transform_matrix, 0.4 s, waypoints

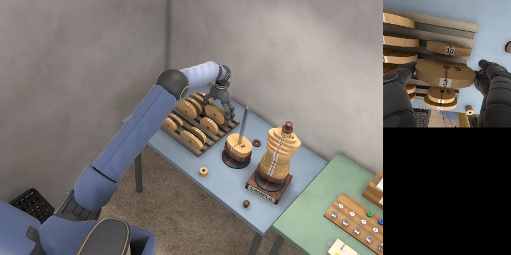R -228 -1152 120, -1 -1 -100, -93 36 0, 133, tips 0 -78 176, 15 82 178, -15 72 179. Base. Camera -445 397 1645, 15 -67 -73, -96 -29 7
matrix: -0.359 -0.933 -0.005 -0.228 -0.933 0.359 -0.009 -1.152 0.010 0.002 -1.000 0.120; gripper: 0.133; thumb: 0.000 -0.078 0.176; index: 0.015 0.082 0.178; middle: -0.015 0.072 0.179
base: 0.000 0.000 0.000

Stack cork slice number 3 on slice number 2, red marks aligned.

matrix: -0.388 -0.812 -0.437 -0.223 -0.869 0.480 -0.119 -1.152 0.306 0.333 -0.892 0.230; gripper: 0.118; thumb: 0.000 -0.066 0.178; index: 0.015 0.083 0.178; middle: -0.015 0.055 0.181
base: 0.000 0.000 0.001
